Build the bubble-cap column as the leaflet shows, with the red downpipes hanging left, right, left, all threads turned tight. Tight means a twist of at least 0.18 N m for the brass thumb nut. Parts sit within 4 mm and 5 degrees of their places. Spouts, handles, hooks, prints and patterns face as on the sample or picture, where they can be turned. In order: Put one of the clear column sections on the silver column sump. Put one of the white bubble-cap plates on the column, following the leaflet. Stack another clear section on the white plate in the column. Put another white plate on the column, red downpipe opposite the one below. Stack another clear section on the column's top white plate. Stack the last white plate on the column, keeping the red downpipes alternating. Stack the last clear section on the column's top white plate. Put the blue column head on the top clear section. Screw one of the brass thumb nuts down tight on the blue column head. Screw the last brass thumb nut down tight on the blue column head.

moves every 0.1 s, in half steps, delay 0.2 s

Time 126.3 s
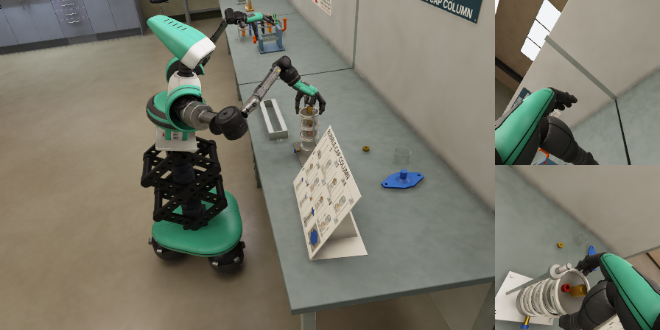C536 R544680591498599484598499482076t516502624i524592625m506593625r490543556l478542551e468657540 L508645771544584532418552477096t515512623i521394624m504394625r487393622l472396602e411677776

hold
Li501500500r500508501l500501501
Li502500500m501500500r500538496l502520507
Li502500500m502500500r502563471l505552498
Lr502554450l507563471
Lr502527451l505542452
Lr501505472
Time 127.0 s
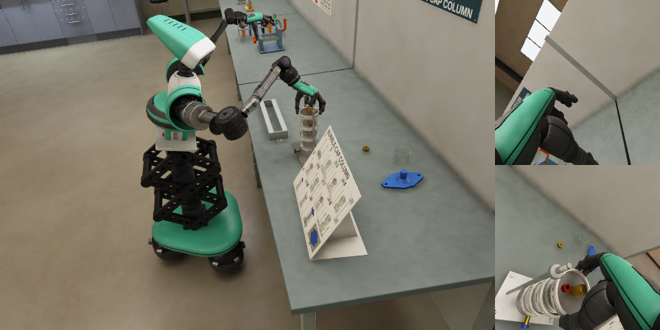C536 R544680591498599484598499482076t515502624i524592625m506592625r490543556l478542551e468657540 L508645771544584532418552477096t515512623i523394624m506394625r489455595l477447600e411677776

Ll500500484
Ll501500498
Rt500512501i499493501m500495500 Lr500500499l501500498
Rt501500500i500499500m500499500 Ll500499497
Rt500499500i500501500m500501500
Rt500499500i500502500m500502500
Rt500499500i500502500m500502500
Rt500498500i500502500m500503500
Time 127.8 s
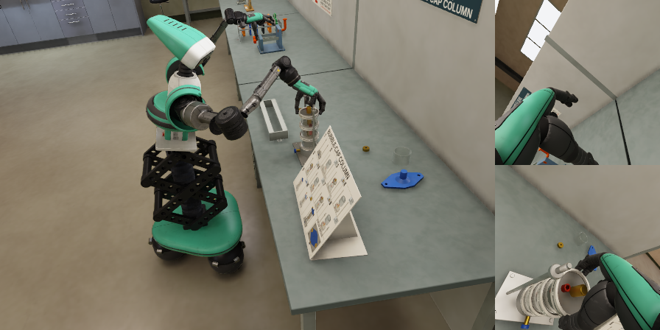C536 R544680591498599484598500482079t515500624i524594625m506594625r490543556l478542551e468657540 L508645771544584532418552477096t515512623i523394624m506394625r490460566l478461560e411677776

Rt500492500i500507500m500508500r500498504l500499503
Rt500491499i499506500m500508500r500499503
Rt500494499r500498507l501498506
Ri500502500r500500504l500499503
Ri500502500r500500504l500500503
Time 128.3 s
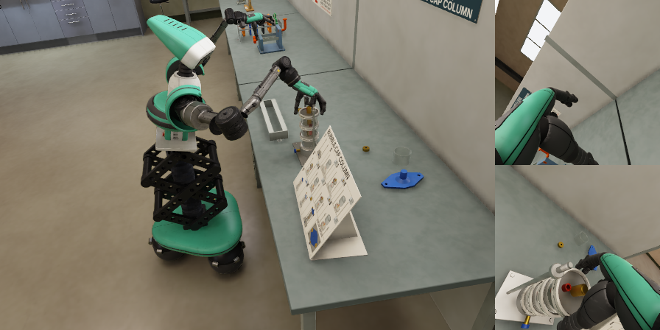C536 R544680591498599484598500482096t515491624i524601625m506602625r490542559l478541553e468657540 L508645771544584532418552477096t515512623i523394624m506394625r490460566l478461560e411677776

Rr500500502l500500502
Rr500500502
hold
Rr500500501l501500501
Rr500499501
hold
Rr500499501l500499501
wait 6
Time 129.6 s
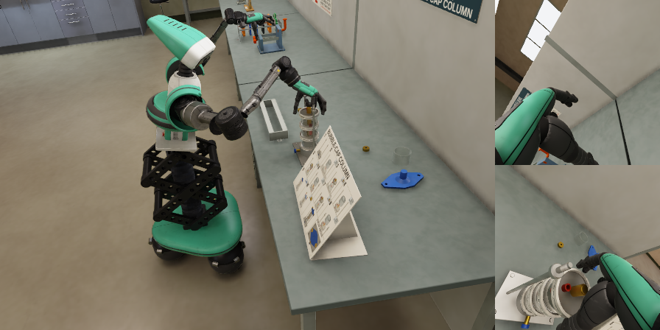C536 R544680591498599484598500482096t515490623i524603625m506603625r490540566l478539559e468657540 L508645771544584532418552477096t515512623i523394624m506394625r490460566l478461560e411677776

hold
R500498500
R500490498e498490499
R500476498
R499458494499498494500
R499444488499494486500
R498432476496490476500
R495426464494486468500
R495426456493484465500
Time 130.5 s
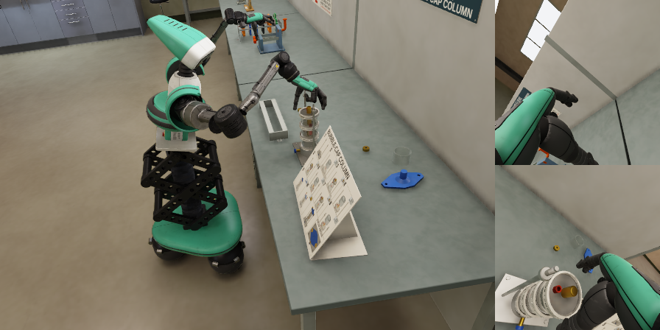C536 R544671589504599483599493485096t515490623i524603625m506603625r490540566l478539559e466655539 L508645771544584532418552477096t515512623i523394624m506394625r490460566l478461560e411677776

R495432448495484462500
R496438443495484464500
R497444439497484464500
R498452445498484469500
R499464455500488477500
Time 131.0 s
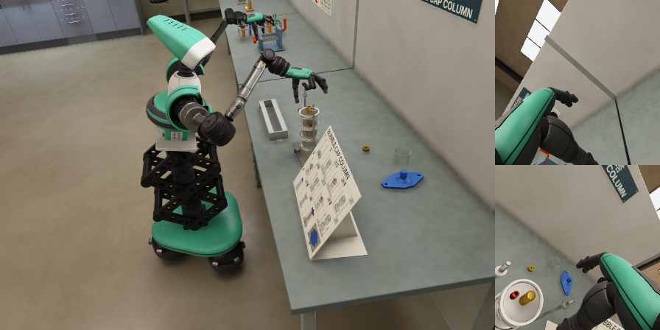C536 R544654576536591481593463499096t515490623i524603625m506603625r490540566l478539559e452659529 L508645771544584532418552477096t515512623i523394624m506394625r490460566l478461560e411677776

R499476473500492485500
hold
R500498498
R500500500
hold
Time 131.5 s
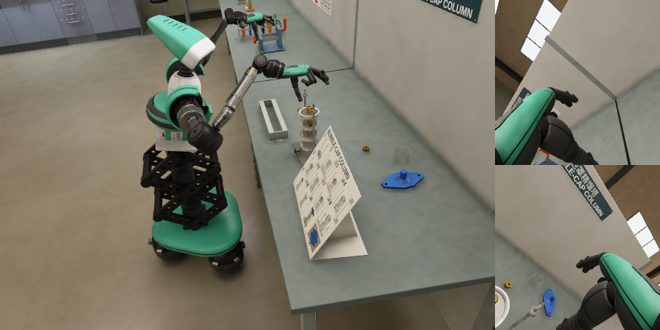C536 R545647569551585484586450506096t515490623i524603625m506603625r490540566l478539559e445662526 L508645771544584532418552477096t515512623i523394624m506394625r490460566l478461560e411677776

B500500499
B503499494
B508497484
B515494471
B521492459
B527489449
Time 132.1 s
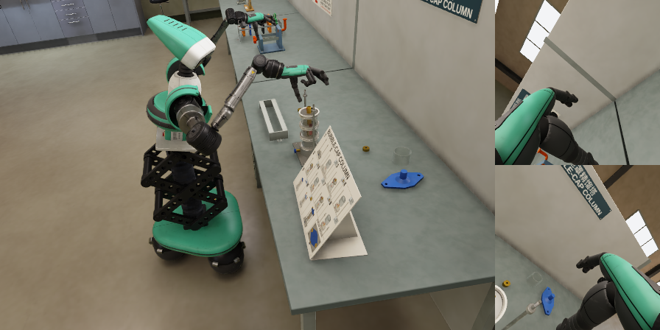C536 R544646564550584482586449504096t515490623i524603625m506603625r490540566l478539559e443662523 L512645767545584531417552479096t515512623i523394624m506394625r490460566l478461560e420677774

B531487439
B535485431
B537484424
B540482420
B541481417
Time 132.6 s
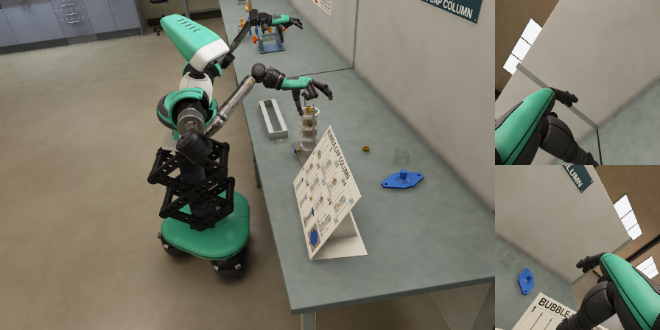C536 R540647531546585472585450486096t515490623i524603625m506603625r490540566l478539559e432662510 L551645736550584521415552497096t515512623i523394624m506394625r490460566l478461560e463677760

B542481416
B541482417
B540483420
B537484426
B534485432
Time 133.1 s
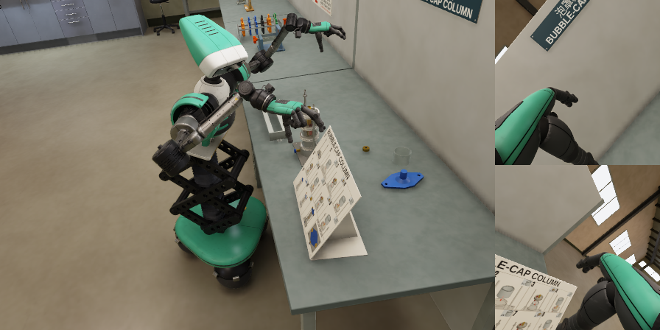C536 R523647485536585461578450462096t515490623i524603625m506603625r490540566l478539559e413662497 L591645679554584506417552521096t515512623i523394624m506394625r490460566l478461560e515677728

B530487441
B525490450
B519492462
B513495473
B507497486
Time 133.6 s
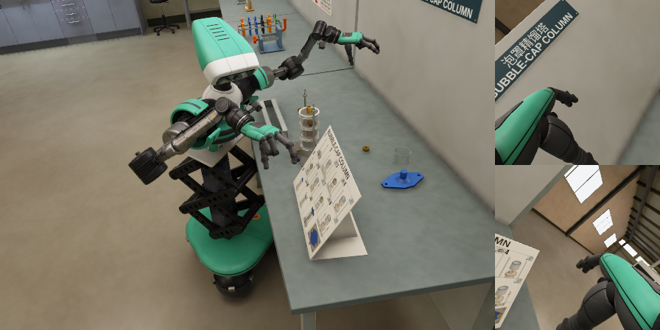C536 R502647456527585454568450447096t515490623i524603625m506603625r490540566l478539559e398662492 L610645631554584495424552538096t515512623i523394624m506394625r490460566l478461560e543677698

hold
hold
hold
hold
hold
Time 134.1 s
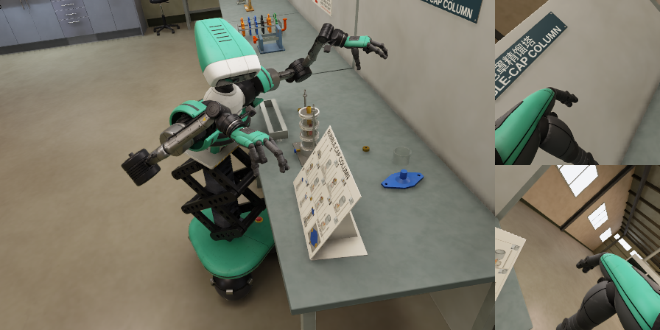C536 R497647452525585453566450444096t515490623i524603625m506603625r490540566l478539559e396662491 L612645623554584493425552541096t515512623i523394624m506394625r490460566l478461560e546677694

E503499
E520496
E550490
E585483
E615477
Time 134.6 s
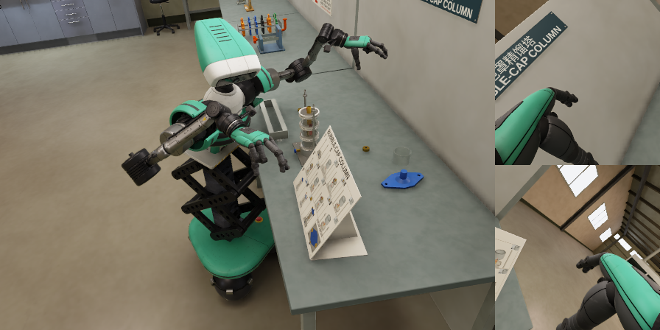C536 R497647452525585453566450444096t515490623i524603625m506603625r490540566l478539559e396662491 L612645623554584493425552541096t515512623i523394624m506394625r490460566l478461560e546677694

E630474
E628474
E608478
E574485
hold
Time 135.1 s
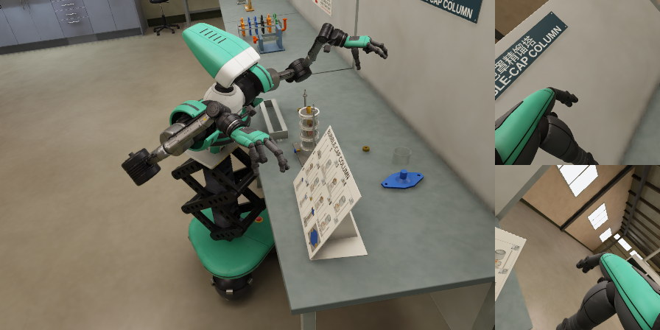C536 R497647452525585453566450444096t515490623i524603625m506603625r490540566l478539559e396662491 L612645623554584493425552541096t515512623i523394624m506394625r490460566l478461560e546677694

hold
hold
hold
hold
hold
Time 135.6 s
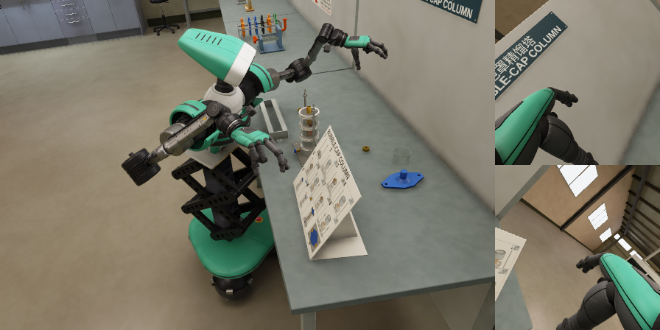C536 R497647452525585453566450444096t515490623i524603625m506603625r490540566l478539559e396662491 L612645623554584493425552541096t515512623i523394624m506394625r490460566l478461560e546677694

L503512485502502501500t500499500i501502501m500501500
L507526469507504504500t500497501i500504501
L513548445512506505500t500490503i500507502m500505501r500500498l501500499
L520562429516506506500t500496501i500502500m500501500r500500499l501500500
L521574417516506506500t500501500i500498500m500501500
L522578414514504505500t500504499r500500501
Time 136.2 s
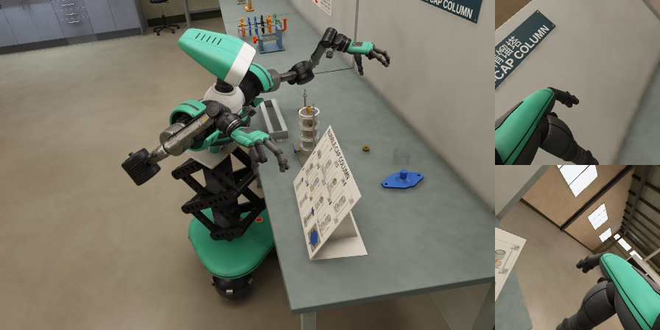C536 R497647452525585453566450444096t515490623i524603625m506603625r490540566l478539559e396662491 L614654613551586497425546547092t515506625i523400626m506397626r490460565l479461559e551680686

L523584416511504503500
L523584418509504502500
L524586422507506502500
L527588424507508502500
L530590427507512504500
